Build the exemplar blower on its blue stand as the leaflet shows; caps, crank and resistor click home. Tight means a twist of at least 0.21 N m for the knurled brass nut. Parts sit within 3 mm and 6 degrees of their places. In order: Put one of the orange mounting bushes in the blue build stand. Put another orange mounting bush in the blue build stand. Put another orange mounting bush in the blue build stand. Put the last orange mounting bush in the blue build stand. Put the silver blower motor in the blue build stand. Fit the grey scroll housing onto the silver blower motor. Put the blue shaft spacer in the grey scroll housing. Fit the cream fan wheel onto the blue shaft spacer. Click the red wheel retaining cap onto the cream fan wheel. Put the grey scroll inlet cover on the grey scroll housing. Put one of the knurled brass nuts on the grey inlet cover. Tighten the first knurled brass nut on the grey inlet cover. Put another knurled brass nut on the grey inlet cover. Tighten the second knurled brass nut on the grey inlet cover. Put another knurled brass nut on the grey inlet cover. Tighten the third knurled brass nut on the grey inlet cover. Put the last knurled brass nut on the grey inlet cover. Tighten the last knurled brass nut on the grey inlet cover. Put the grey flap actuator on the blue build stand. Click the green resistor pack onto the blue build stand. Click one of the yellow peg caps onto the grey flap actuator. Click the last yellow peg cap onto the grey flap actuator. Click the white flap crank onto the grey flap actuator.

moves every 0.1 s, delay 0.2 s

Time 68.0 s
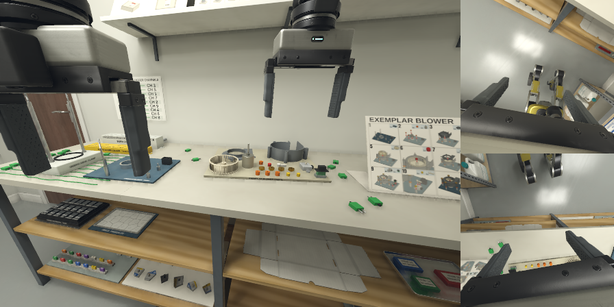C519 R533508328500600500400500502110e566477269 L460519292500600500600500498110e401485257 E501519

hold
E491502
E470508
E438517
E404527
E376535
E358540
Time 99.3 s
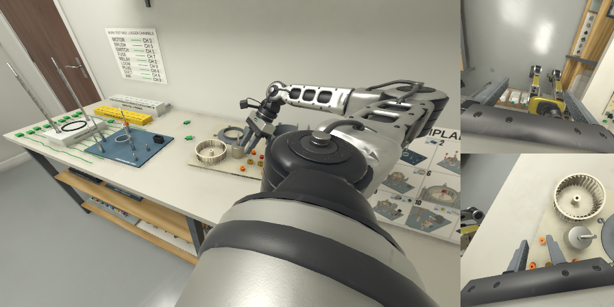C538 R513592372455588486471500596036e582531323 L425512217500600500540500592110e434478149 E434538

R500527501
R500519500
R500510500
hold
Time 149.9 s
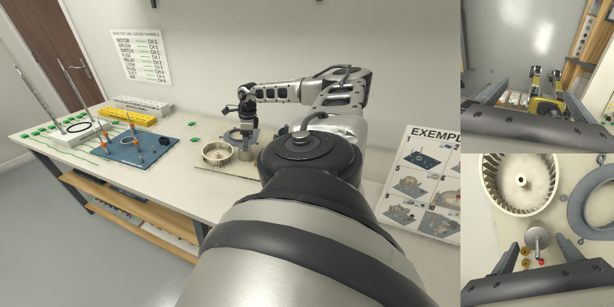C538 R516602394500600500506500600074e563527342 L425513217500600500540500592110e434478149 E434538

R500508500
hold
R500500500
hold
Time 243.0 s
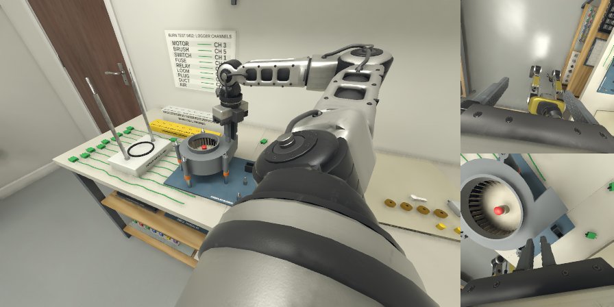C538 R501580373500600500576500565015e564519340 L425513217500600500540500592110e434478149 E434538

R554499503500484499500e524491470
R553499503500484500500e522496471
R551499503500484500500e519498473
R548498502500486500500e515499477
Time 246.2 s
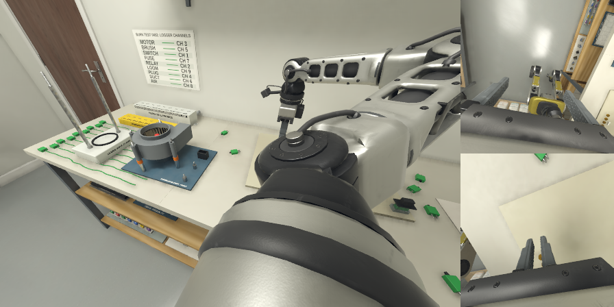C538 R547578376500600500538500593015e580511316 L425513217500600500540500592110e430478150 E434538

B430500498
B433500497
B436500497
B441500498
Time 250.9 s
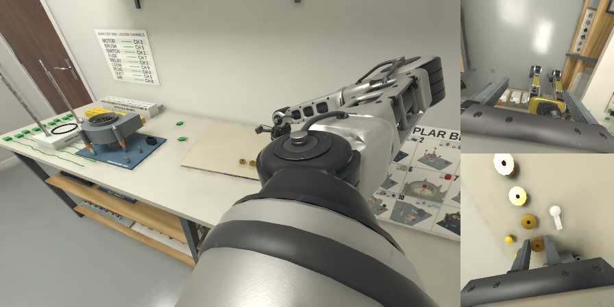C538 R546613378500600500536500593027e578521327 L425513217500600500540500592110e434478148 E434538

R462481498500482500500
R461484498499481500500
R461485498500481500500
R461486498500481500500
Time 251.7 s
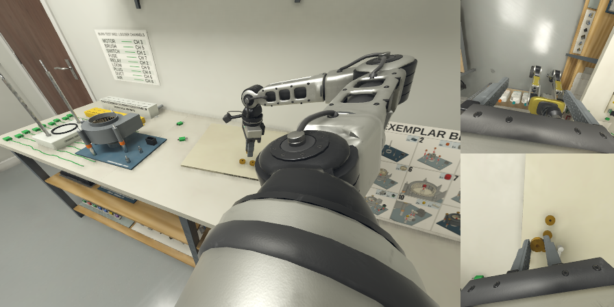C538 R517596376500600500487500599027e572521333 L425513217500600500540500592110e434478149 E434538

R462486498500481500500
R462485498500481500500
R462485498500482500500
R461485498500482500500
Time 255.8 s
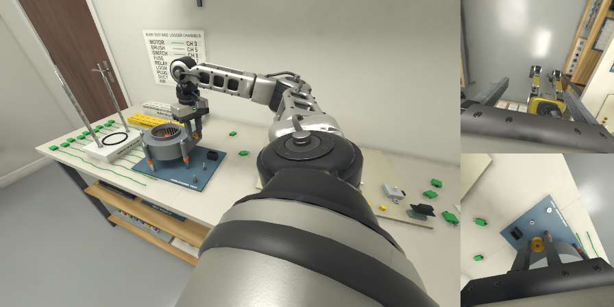C538 R469578374500600500431500428027e537534353 L425514217500600500540500592110e434478149 E434538

B521500501
B511500501
hold
hold
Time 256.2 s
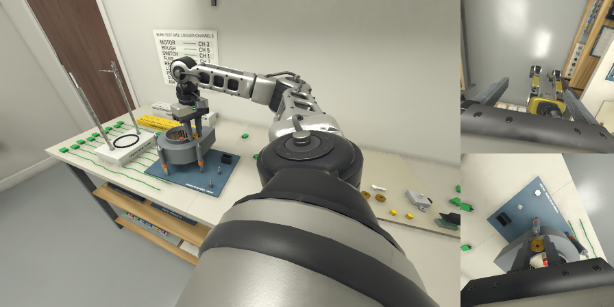C538 R469578374501600500431500428027e537534354 L425514217500600500540500592110e433478149 E434538

hold
hold
hold
hold
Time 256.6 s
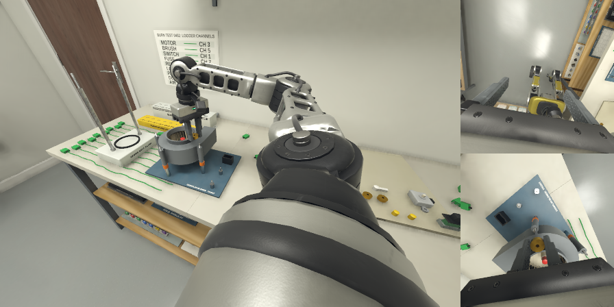C538 R469578374500600500431500428027e537534353 L425513217500600500540500592110e434478149 E434538

hold
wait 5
R504502497
R508504494
R510505493
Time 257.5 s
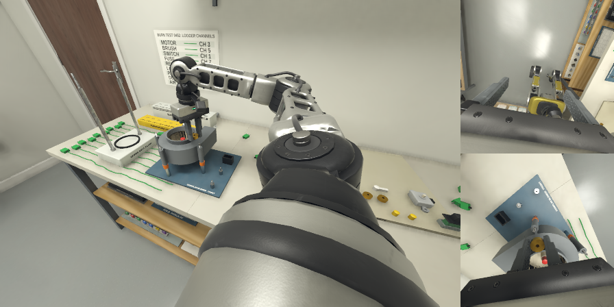C538 R469578374500600500431500428027e537534353 L425513217500600500540500592110e434478149 E434538

R509505494
R505505496
R502504499
R500504500
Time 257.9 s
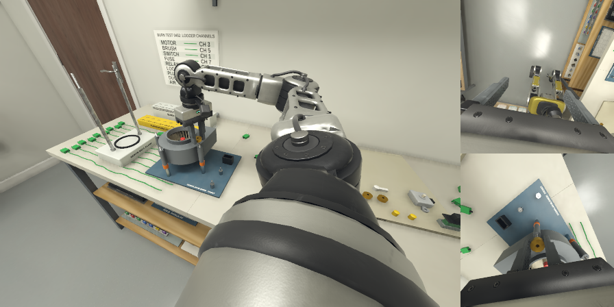C538 R472580372500600500431500428027e541533352 L425513217500600500540500592110e434478149 E434538

R500505500
R500509500
R500512500
R500508500
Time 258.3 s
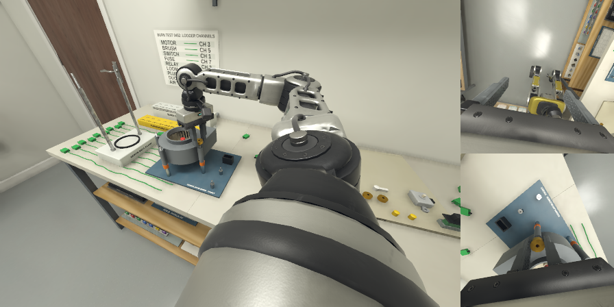C538 R473582371500600500431500428027e542533352 L425513217500600500540500592110e434478149 E434538

hold
hold
R500502500500502500500
R500502500500507500500
R500502499500526500500
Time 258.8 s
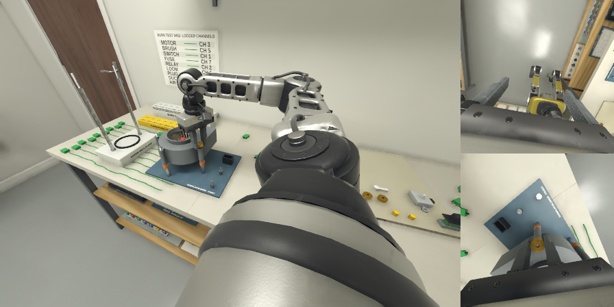C538 R473585371500600500431500428027e542533352 L425514217500600500540500592110e434478149 E434538

R499502499500545500500
R499502499500555500500
R499502500500558500500
R499502500500558500500
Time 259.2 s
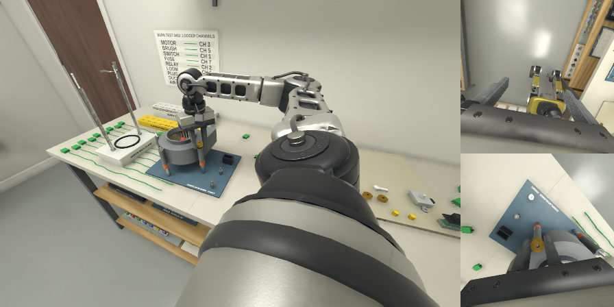C538 R473585371500600500415500448027e542534352 L425514217500600500540500592110e434478149 E434538

R499502500500558500500
R499502500500558500500
R499502500500558500500
R499502501500558500500
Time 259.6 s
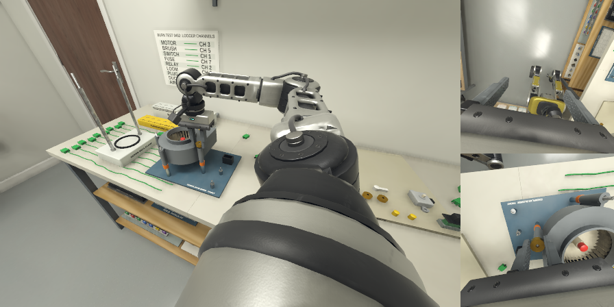C538 R472585371500600500407500537027e542534352 L425513217500600500540500592110e434478149 E434538

R499502501500558500500
R500502501500558500500
R500502501500558500500
R500502501500559500500
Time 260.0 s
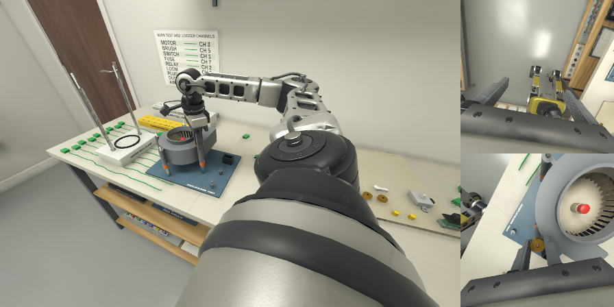C538 R472585372500600500456500590027e541534352 L425513217500600500540500592110e434478149 E434538

R500502501500559500500
R500502501500558500500
R501502501500558500500
R501502500500558500500
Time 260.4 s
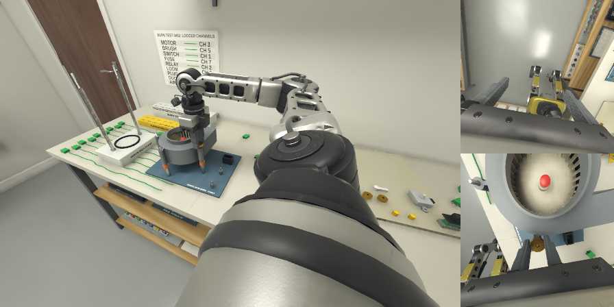C538 R472585372500600500537500593027e541534352 L425513217500600500540500592110e434478149 E434538

R501502500500558500500
R501502500500558500500
R501502500500558500500
R501502500500558500500
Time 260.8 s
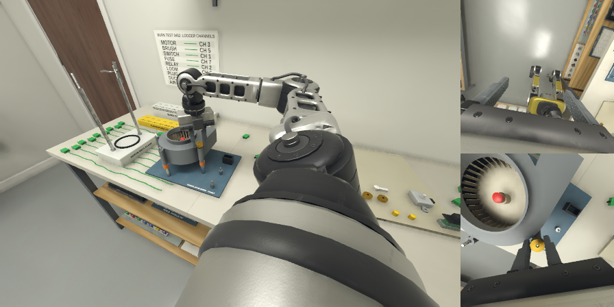C538 R472585372500600500597500525027e541534352 L425513217500600500540500592110e434478149 E434538

R501502499500558500500
R501502499500558500500
R501502499500558500500
R501502499500558500500
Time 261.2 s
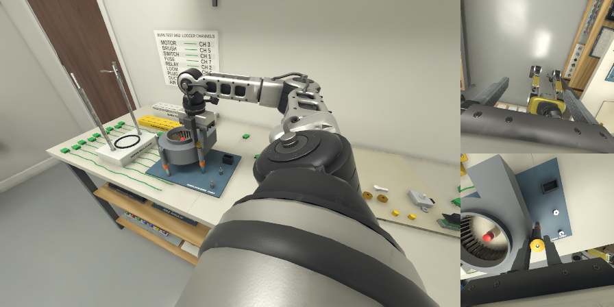C538 R473585372500600500583500445027e542534352 L425513217500600500540500592110e434478149 E434538

R500502499500555500500
R500502499500535500500
R500502500500514500500
hold
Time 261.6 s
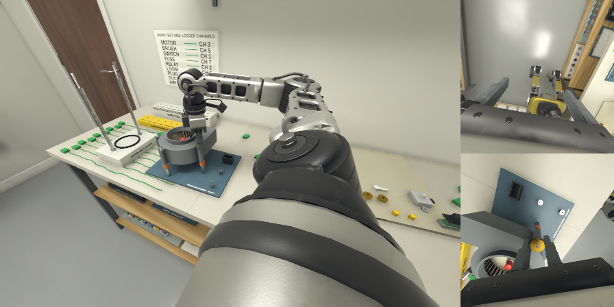C538 R473585372500600500516500401027e542534352 L425513217500600500540500592110e434478149 E434538

hold
R500502500500482500510
R500502500500463500508
R500502501500451500500
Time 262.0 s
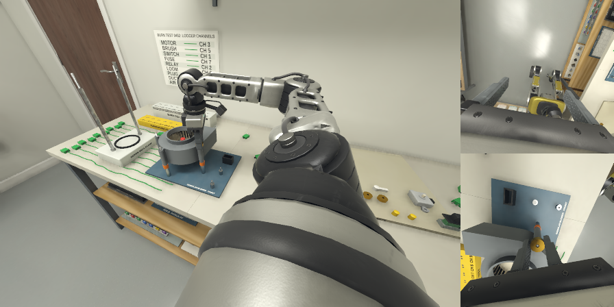C538 R473585372500600500504500400027e542534352 L425513217500600500540500592110e434478149 E434538

R499500501500446500500
R499499500500443500500
R499500500500442500500
R499500500500443500500
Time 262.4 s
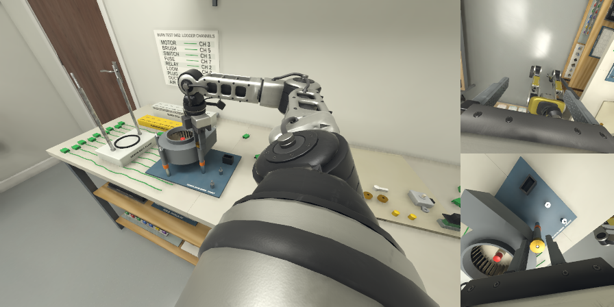C538 R473585372500600500563500423035e542534352 L425513217500600500540500592110e434478149 E434538

R499500500500443500500
R499500500500443500500
R499500500500442500500
R500500500500442500500
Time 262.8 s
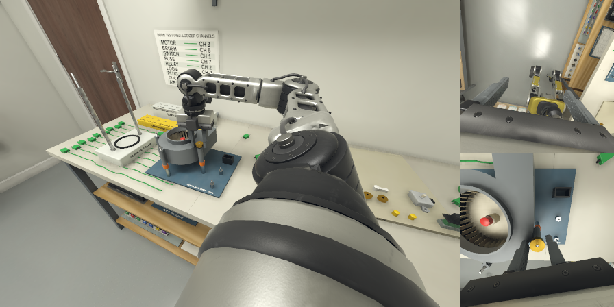C538 R473585372500600500599500485035e542535352 L425513217500600500540500592110e434478149 E434538

R500500500500443500500
R500500500500443501500
R499500499500443501500
R500500499500443500500
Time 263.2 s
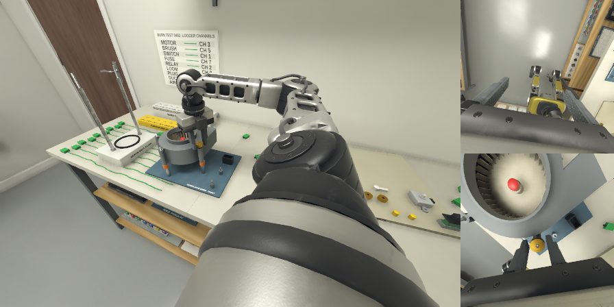C538 R472585372501600500570500571035e541535352 L425513217500600500540500592110e434478149 E434538

R500500499500442500500
R500500500500442500500
R501500500500443500500
R501500500500443500500
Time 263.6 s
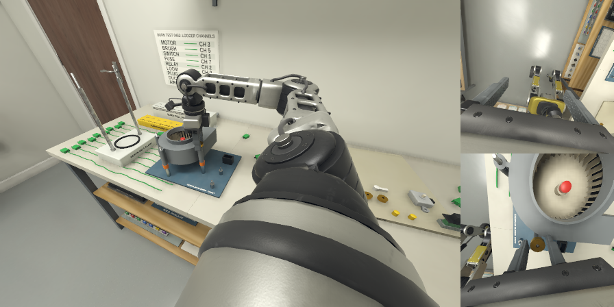C538 R472585372500600500494500600035e541535352 L425513217500600500540500592110e434478149 E434538

R500500500500443500500
R500500500500442500500
R500500500500442500500
R500500500500443500500
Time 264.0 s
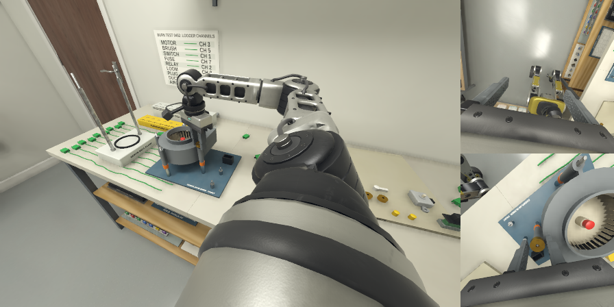C538 R472585372500600500422500563035e542535352 L425513217500600500540500592110e434478149 E434538

R500500500500443500500
R500500500500443500500
R500500500500443500500
R500500500500442500500
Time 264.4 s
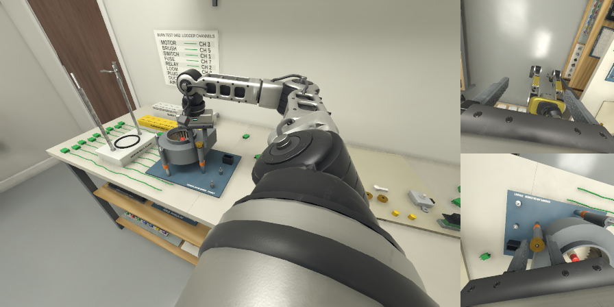C538 R472585372500600500401500484035e542535352 L425513217500600500540500592110e434478149 E434538

R500500500500446500500
R500500500500466500500
R500500500500487500500
hold
